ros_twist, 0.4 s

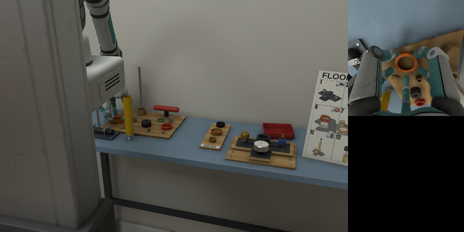R 655 163 798, 0 0 -100, 27 -96 0, 65, tips 0 -41 147, 38 -12 147, 24 32 146, -24 33 146, -38 -12 147. Base. Camera -592 -443 1356, 89 26 -38, 27 -96 -2

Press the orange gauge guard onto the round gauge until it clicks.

twist: {linear: {x: -0.001, y: -0.002, z: -0.022}, angular: {x: 0.00, y: 0.00, z: 0.00}}
gripper: {position: 0.065}
thumb: {thumb_x: 0.000, thumb_y: 0.000, thumb_z: 0.000}
index: {index_x: 0.000, index_y: 0.000, index_z: 0.000}
middle: {middle_x: 0.000, middle_y: 0.000, middle_z: 0.000}
ring: {ring_x: 0.000, ring_y: 0.000, ring_z: 0.000}
little: {little_x: 0.000, little_y: 0.000, little_z: 0.000}
cmd_vel: {linear: {x: 0.000, y: 0.000}, angular: {z: 0.000}}
